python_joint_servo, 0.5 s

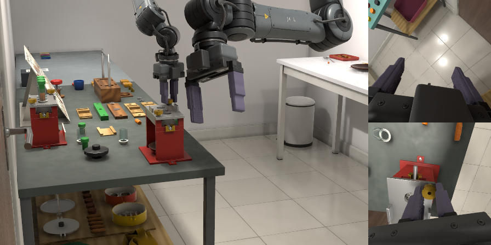R joints 32 53 -89 117 -57 -49 46, 205 -218 171, 0 0 -100, -100 -4 0, 25. L joints 12 26 0 92 2 -92 11, 527 494 328, 18 44 -88, 29 -88 -38, 94. Torso joints 706. Base. Camera 1137 1326 593, -52 -81 -27, -84 54 0
right.servo_j([0.565, 0.930, -1.550, 2.047, -0.988, -0.853, 0.802])
right.gripper.move(0.025)
left.servo_j([0.202, 0.452, -0.008, 1.602, 0.031, -1.605, 0.191])
left.gripper.move(0.094)
torso.move(0.706)
base.move(0.000, 0.000, 0.000)

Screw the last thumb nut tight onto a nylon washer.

right.servo_j([0.491, 0.929, -1.455, 2.041, -1.026, -0.869, 1.259])
right.gripper.move(0.000)
